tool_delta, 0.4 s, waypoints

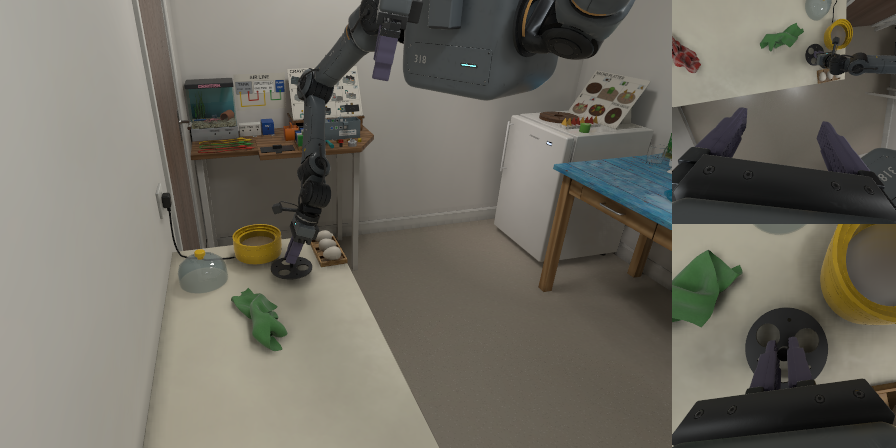R -138 698 1168, -38 92 -9, -23 0 97, 15. L 82 117 873, -15 97 18, 9 -16 98, 94. Base. Camera 760, 0 45 89, 100 1 0

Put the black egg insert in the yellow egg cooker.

R536519446496499510485 L500500500 B499500500
